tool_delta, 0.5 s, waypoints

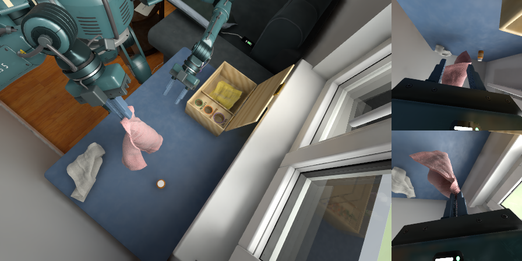R -105 436 186, 40 87 -28, 92 -39 8, 4. L 12 662 371, -49 58 -65, 80 0 -60, 50. Base. Camera 1576, 16 93 33, 99 -17 0

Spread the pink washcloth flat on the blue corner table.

R512487488501502461496 L490501507500496500500 B500500500
